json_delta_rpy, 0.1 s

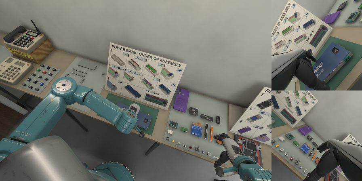R 400 -430 1007, 0 0 -100, 100 0 0, 96, tips 15 -12 123, 21 106 124, 4 106 125. L 455 -15 910, -1 19 -98, -100 8 2, 59, tips 15 4 124, 15 -97 125, 6 -44 74. Base. Camera 202 -95 1620, 50 13 -86, 33 -94 5

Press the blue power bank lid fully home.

{"left": {"position": {"x": -10.8, "y": 0.8, "z": -1.8}, "rotation": {"roll": -3.0, "pitch": -0.2, "yaw": 0.2}}}
